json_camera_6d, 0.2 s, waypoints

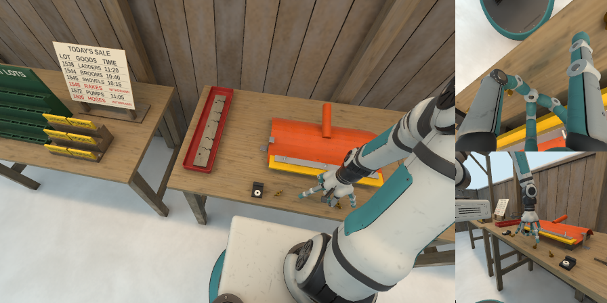R 389 164 815, 0 53 85, 19 -83 52, 19, tips 0 -17 131, 98 -32 141, 10 14 131, -10 14 132, -98 -32 141. Base. Camera 833, 0 -53 -85
{"arm": {"position": [0.389, 0.164, 0.815], "rotation": [-0.982, -0.158, 0.101, 0.188, -0.832, 0.522], "gripper": 0.019, "thumb": [0.000, -0.017, 0.131], "index": [0.098, -0.032, 0.141], "middle": [0.010, 0.014, 0.131], "ring": [-0.010, 0.014, 0.132], "little": [-0.098, -0.032, 0.141]}, "base": [0.000, 0.000, 0.000]}

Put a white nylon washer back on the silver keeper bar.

{"arm": {"position": [0.397, 0.116, 0.816], "rotation": [-0.982, -0.159, 0.100, 0.188, -0.831, 0.523], "gripper": 0.004, "thumb": [0.000, -0.012, 0.128], "index": [0.100, -0.032, 0.141], "middle": [0.008, 0.011, 0.128], "ring": [-0.008, 0.010, 0.129], "little": [-0.095, -0.031, 0.143]}, "base": [0.000, 0.000, 0.000]}
